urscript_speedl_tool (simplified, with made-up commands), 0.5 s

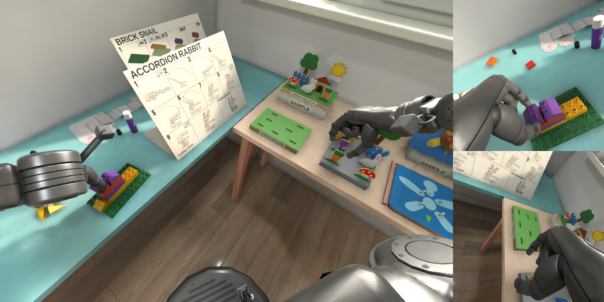R 314 339 304, 0 100 0, -39 0 92, 28, tips 15 17 124, 15 76 125, 6 44 74, -10 40 66, -21 39 60. L -311 439 231, 8 98 17, 90 0 -44, 15, tips 16 -25 124, 15 -66 126, 7 -45 62, -10 -43 56, -22 -42 51. Base. Camera 1272, 4 78 62, 100 -6 0

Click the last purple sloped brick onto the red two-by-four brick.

right: speedl(in_tool([0.000, 0.000, 0.000, 0.00, 0.00, 0.00]), a=5)
right: rq_move(180)
right: set_thumb([0.000, 0.000, 0.000])
right: set_index([0.000, 0.000, 0.000])
right: set_middle([0.000, 0.000, 0.000])
right: set_ring([0.000, 0.000, 0.000])
right: set_little([0.000, 0.000, 0.000])
left: speedl(in_tool([0.010, -0.002, 0.011, 0.02, 0.01, -0.05]), a=5)
left: rq_move(254)
left: set_thumb([0.000, 0.000, 0.000])
left: set_index([0.000, 0.000, 0.000])
left: set_middle([0.000, 0.000, 0.000])
left: set_ring([0.000, 0.000, 0.000])
left: set_little([0.000, 0.000, 0.000])
set_base([0.000, 0.000, 0.000])
